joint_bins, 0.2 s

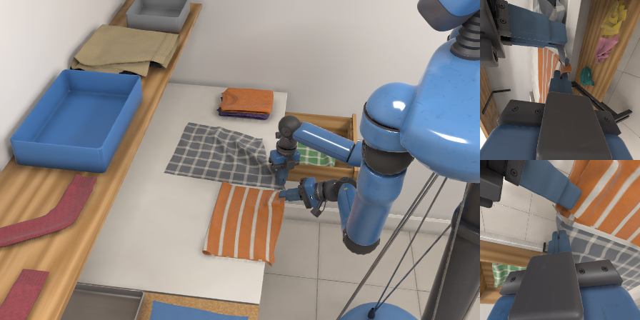R joints -16 20 81 3 -98 -136, 548 -72 783, 3 6 -100, 46 88 7, 3. L joints -54 7 73 -69 -73 4, 498 -19 775, 85 34 -39, -37 -14 -92, 3. Torso joints 646. Base. Camera -314 1234 2083, 49 -62 -62, -77 -64 2

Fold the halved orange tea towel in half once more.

128 128 128 128 128 128 75 128 128 128 128 128 128 48 128 128 128 128
